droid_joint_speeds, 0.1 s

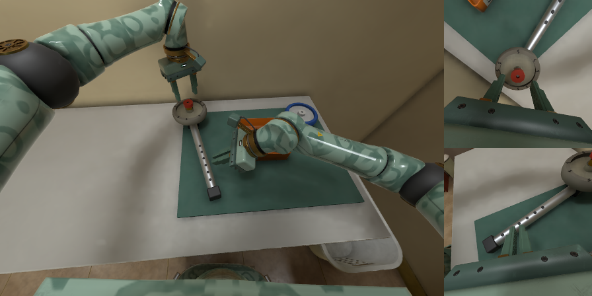R joints 66 35 -72 115 -126 61 -31, 451 22 86, 7 73 -68, 100 -9 1, 7. L joints 104 12 -91 49 -124 109 -141, 667 133 152, -1 0 -100, -61 79 1, 53. Torso joints 209. Base. Camera 197 1 510, 57 1 -82, 2 -100 0

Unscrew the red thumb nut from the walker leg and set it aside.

[-0.10, -0.27, -0.11, -0.27, -0.18, -0.12, 0.04, 0.92, -0.17, -0.02, 0.00, -0.04, -0.01, -0.19, 0.07, 0.52, 0.000, 0.000, 0.000, 0.00]
